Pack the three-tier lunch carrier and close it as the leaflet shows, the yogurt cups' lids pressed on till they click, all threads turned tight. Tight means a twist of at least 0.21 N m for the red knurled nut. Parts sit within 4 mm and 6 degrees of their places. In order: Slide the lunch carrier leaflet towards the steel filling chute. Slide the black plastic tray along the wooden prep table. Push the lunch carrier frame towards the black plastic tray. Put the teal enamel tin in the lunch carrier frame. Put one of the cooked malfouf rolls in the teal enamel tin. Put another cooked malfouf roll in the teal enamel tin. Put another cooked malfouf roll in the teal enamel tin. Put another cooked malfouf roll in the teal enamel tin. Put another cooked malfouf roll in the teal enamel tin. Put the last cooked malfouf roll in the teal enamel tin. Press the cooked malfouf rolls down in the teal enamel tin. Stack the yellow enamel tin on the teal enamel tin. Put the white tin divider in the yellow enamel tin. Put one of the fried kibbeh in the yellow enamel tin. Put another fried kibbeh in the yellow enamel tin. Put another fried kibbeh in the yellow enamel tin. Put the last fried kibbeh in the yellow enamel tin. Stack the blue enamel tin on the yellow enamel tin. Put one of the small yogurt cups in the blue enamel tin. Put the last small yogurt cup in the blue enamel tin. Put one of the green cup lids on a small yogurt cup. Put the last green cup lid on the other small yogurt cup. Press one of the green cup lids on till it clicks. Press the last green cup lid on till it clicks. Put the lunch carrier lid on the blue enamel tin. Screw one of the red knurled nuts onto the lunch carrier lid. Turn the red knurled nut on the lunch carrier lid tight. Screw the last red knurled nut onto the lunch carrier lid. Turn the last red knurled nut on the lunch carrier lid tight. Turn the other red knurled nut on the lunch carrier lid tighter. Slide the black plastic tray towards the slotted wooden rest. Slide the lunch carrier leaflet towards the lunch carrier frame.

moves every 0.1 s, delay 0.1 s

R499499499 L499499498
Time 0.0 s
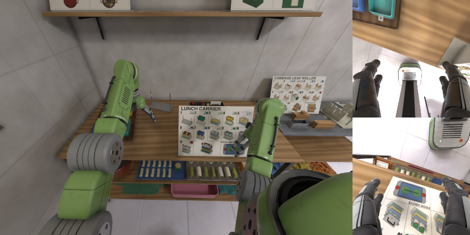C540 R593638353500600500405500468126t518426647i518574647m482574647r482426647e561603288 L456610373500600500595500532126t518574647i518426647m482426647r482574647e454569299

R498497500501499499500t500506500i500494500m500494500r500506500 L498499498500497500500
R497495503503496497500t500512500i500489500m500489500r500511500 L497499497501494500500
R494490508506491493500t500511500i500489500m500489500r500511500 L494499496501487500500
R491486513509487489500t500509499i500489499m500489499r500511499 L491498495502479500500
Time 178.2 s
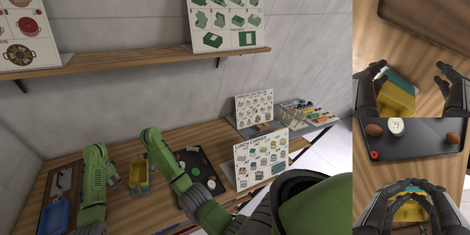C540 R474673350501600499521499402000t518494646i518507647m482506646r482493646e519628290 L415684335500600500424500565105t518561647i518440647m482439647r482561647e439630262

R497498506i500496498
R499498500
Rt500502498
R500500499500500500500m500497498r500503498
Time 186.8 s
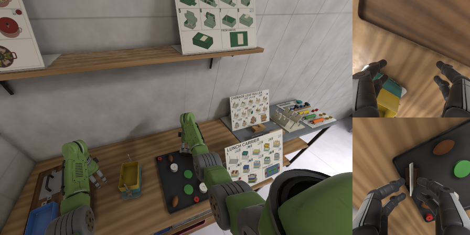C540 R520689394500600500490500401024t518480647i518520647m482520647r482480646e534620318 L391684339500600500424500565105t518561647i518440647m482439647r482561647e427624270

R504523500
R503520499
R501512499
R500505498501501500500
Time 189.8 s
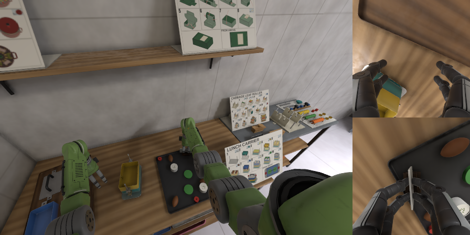C540 R521698395500600500492500400000t518492647i518507647m482509647r482494646e534620320 L391684339500600500424500565105t518561647i518440647m482439647r482561647e427624271

R501499497500486500500
R501499496500483500500
R501499496500482500500
R501499496500484500500
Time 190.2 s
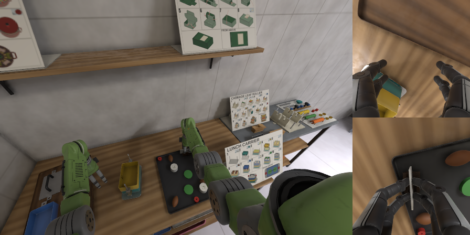C540 R522698394500600500514500401000t518493647i518507647m482508647r482494646e534620319 L391684339500600500424500565105t518561647i518440647m482439647r482561647e427624270

R501499497500487500500
R501499498500491501500
hold
hold
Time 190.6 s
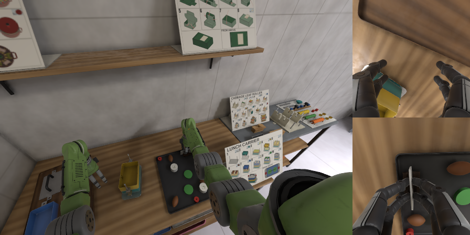C540 R522698393500600500531500405000t518493647i518507647m482508647r482494646e535620318 L391684339500600500424500565105t518561647i518440647m482439647r482561647e427624270

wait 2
R500497498
R500492498
R500486498
R500474499
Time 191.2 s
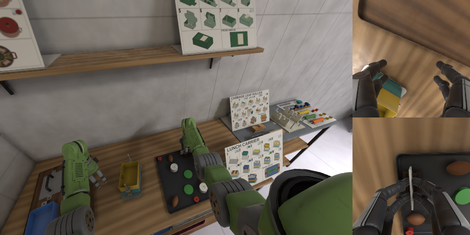C540 R522696393499600500531500405000t518493647i518507647m482509647r482494646e535621317 L391684339500600500424500565105t518561647i518440647m482439647r482561647e427624270

R499464498
R494464493
R486470487500501499500
R475480478500502499500
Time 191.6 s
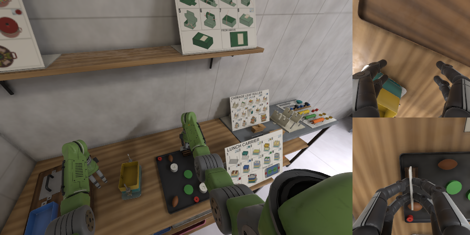C540 R520684392499600500531500405000t518493647i518507647m482509647r482494646e534620315 L390684339500600500424500565105t518561647i518440647m482439647r482561647e427624270

R465488471499503500500
R460492467499503500500
R458493466499503500500
R458493466499504500500
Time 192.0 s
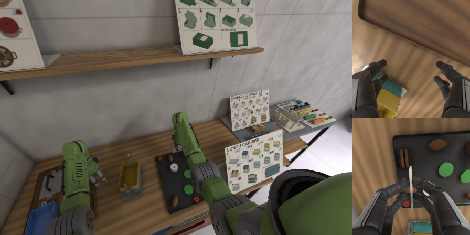C540 R507678382500600501527501404000t518493647i518507647m482509647r482494646e529624307 L391684339500600500424500565105t518561647i518440647m482439647r482561647e427624270

R459493466499504500500
R459493466499503500500
R459493466499503500500
R463493469499503501500
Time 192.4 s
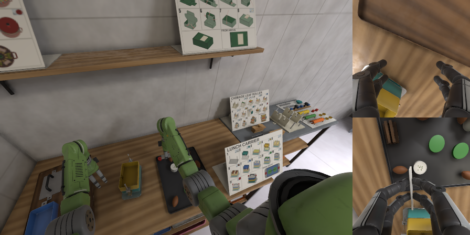C540 R489675368500600500522500402000t518493647i518507647m482509647r482494646e523627299 L391684339500600500424500565105t518561647i518440647m482439647r482561647e427624271

R468493473500503501500
R477495480
R486497487499501500500
hold
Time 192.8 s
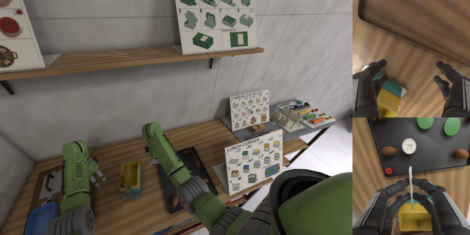C540 R474673356500600501518501402000t518493647i518507647m482509647r482494646e517627294 L391684339500600500424500565105t518561647i518440647m482439647r482561647e427624271

R500499498
Rt500513494i500481491r500513494
R501499499
hold
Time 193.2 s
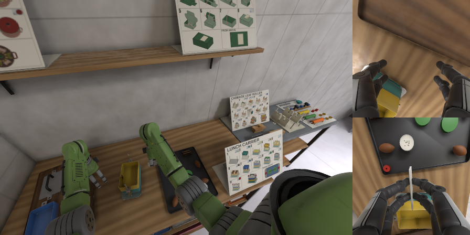C540 R473672355500600500518500402000t518493647i518507647m482509647r482494646e517627294 L391684339500600500424500565105t518561647i518440647m482439647r482561647e427624271

B500507500
B500519500
B500531499
B501541499
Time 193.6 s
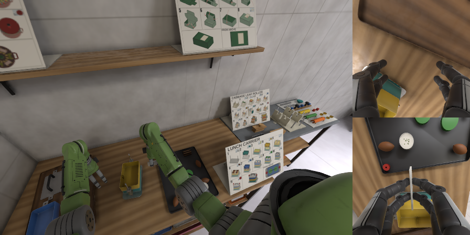C540 R471672355499600499518500402000t518493647i518507647m482508647r482494646e512627293 L389683339499600500424500565105t518561647i518440647m482439647r482561647e422624269

B501548499
B501552499
B500550499
B500545500
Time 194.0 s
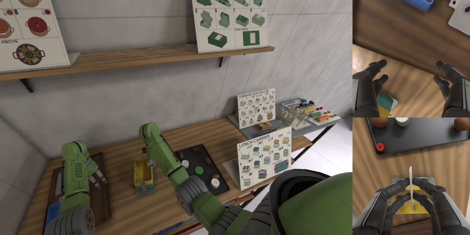C540 R473672355500600500518500402000t518493647i518507647m482508647r482494646e516627294 L391684339500600500424500565105t518561647i518440647m482439647r482561647e426624270

B500536500
B501525499
B501513499
hold
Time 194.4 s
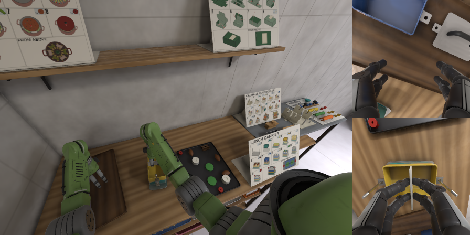C540 R474672356500600500518500402000t518493647i518507647m482508647r482494646e520627295 L392684340501600500424500565105t518561647i518440647m482439647r482561647e430624272

hold
hold
hold
hold
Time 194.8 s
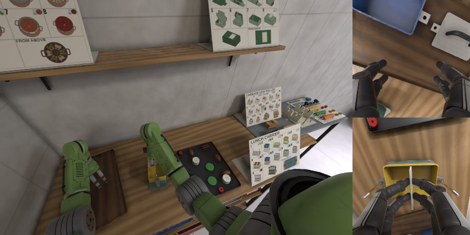C540 R473673355500600500518500402000t518493647i518507647m482508647r482494646e517627294 L391684339500600500424500565105t518561647i518440647m482439647r482561647e426624270

hold
hold
hold
hold
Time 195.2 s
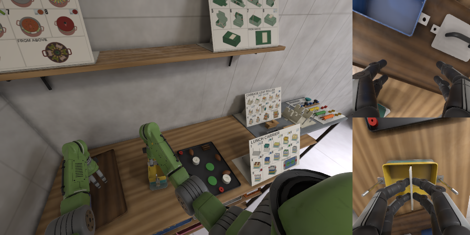C540 R473672355500600500518500402000t518493647i518507647m482508647r482494646e518627295 L391684339500600500424500565105t518561647i518440647m482439647r482561647e428624271

hold
hold
hold
hold
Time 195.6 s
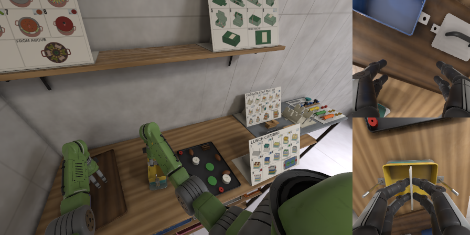C540 R472672355500600500518500402000t518493647i518507647m482508647r482494646e517627294 L390684339500600500424500565105t518561647i518440647m482439647r482561647e427624271

hold
R501500499
R501504500501501500500i500480490
R500509501502502499500
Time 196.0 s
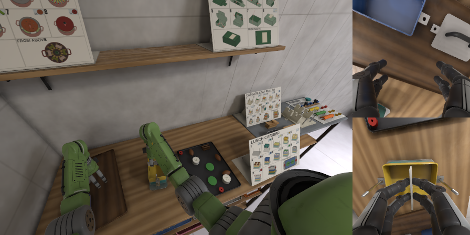C540 R473673355500600500518500402000t518493647i518507647m482508647r482494646e517627294 L391684339500600500424500565105t518561647i518440647m482439647r482561647e427624271

R500512500
R500512499
R501511499
R502510500
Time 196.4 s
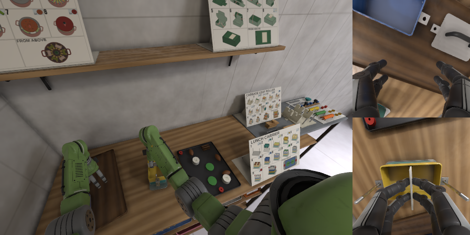C540 R472678356501600501516501401000t518493647i518507647m482508647r482494646e517629294 L391684339500600500424500565105t518561647i518440647m482439647r482561647e427624271

hold
R501501499
hold
hold
R501503499
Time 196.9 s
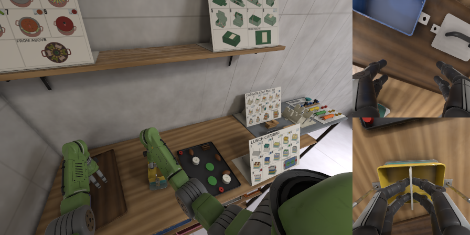C540 R472680356501600501516501401000t518493647i518507647m482508647r482494646e517630293 L391684339500600500424500565105t518561647i518440647m482439647r482561647e427624271

R501508499
R501511499
R502512499
R502510499
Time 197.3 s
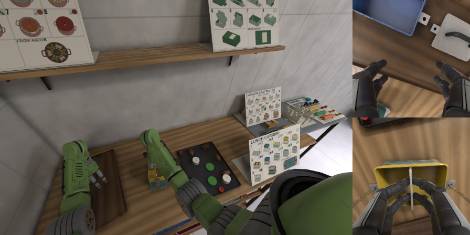C540 R472684356501600501516501401000t518493647i518507647m482508647r482494646e517631293 L391684339500600500424500565105t518561647i518440647m482439647r482561647e427624271

R501506499
R501503499
hold
R501499499
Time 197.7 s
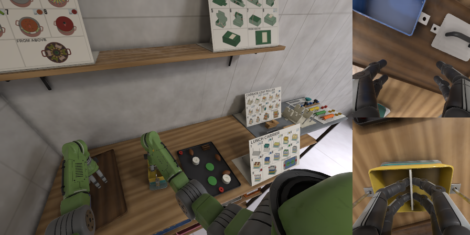C540 R472687356501600501516501401000t518493647i518507647m482508647r482494646e518632293 L391684339500600500424500565105t518561647i518440647m482439647r482561647e427624271

Rr500512495
Rt500510495i500484492m500488494r500509496
Rt500503499i500495498m500496499r500503499
Rt500499500i500501500m500501500r500499500
Rt500499500i500501500m500501500
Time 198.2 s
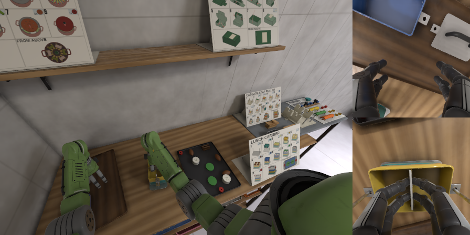C540 R472687356501600501516501401000t518492647i518508648m482509647r482493646e518632293 L391684339500600500424500565105t518561647i518440647m482439647r482561647e427624271

Rt500498500i500502500m500502500r500498500
Rt500498500i500502500m500502500r500498500
Rt500494499i500507499m500506499r500494499
Rt500490499i500511499m500510499r500489500
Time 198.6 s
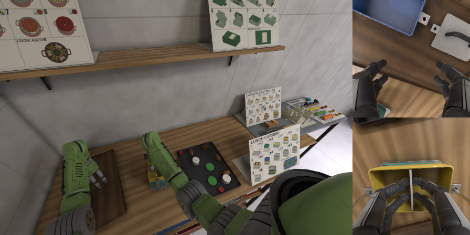C540 R472687356501600501516501401005t518490647i518511648m482511647r482491646e518632293 L391684339500600500424500565105t518561647i518440647m482439647r482561647e427624271

Rt500487500i500513499m500512500r500486501
hold
Ri500505500
hold
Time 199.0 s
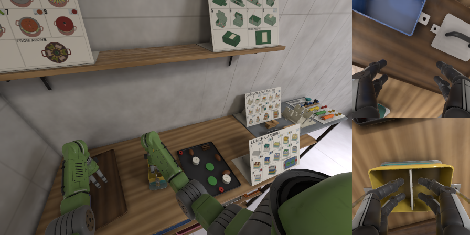C540 R472687356501600501516501401031t518476647i518524647m482523647r482477647e518632293 L391684339500600500424500565105t518561647i518440647m482439647r482561647e427624271

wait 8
R501498499
R501493499
R501485499
R502475500
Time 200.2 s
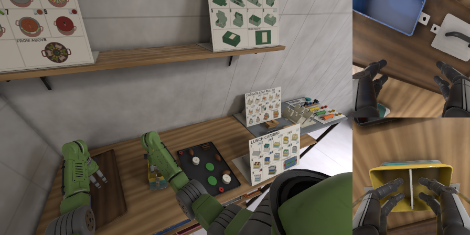C540 R472686356501600501516501401032t518476647i518524647m482524647r482476647e518632293 L391684339500600500424500565105t518561647i518440647m482439647r482561647e427624271

R504470501500502500500
R510477505500507500500
R518489510499513500500
R528500516499520500500
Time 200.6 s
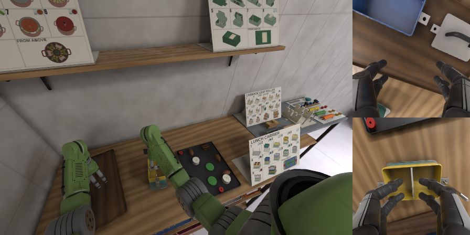C540 R474675357501600502511502401032t518476647i518524647m482524647r482476647e518629294 L391684339500600500424500565105t518561647i518440647m482439647r482561647e427624271

R535507522500526501500
R540511525500529501500
R543511526500531500500
R544512526500532500500
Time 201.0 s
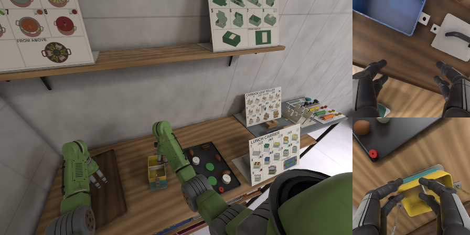C540 R488678366500600501475501403032t518476647i518524647m482524647r482476647e523630298 L391684339500600500424500565105t518561647i518440647m482439647r482561647e427624271

R543511526501532500500
R543511526501531500500
R543511526500531500500
R543511526500532500500
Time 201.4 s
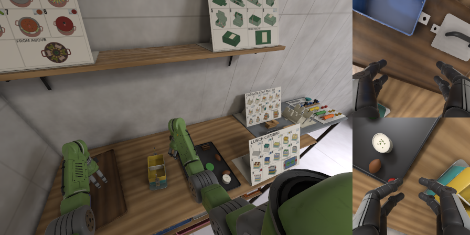C540 R507683378500600500433500426032t518476647i518524647m482524647r482476647e530630304 L391684339500600500424500565105t518561647i518440647m482439647r482561647e427624271

R541511525501531500500
R537510522501527500500
R530507517501522500500
R520504511501515500500
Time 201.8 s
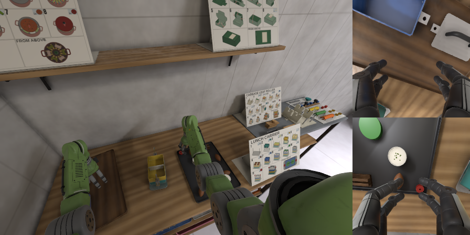C540 R524689388500600500407499462032t518476647i518524647m482524647r482476647e536627312 L390684339500600500424500565105t518561647i518440647m482439647r482561647e427624270

R512502506501509499500
R505500502500504500500
R502499500500501500500
hold
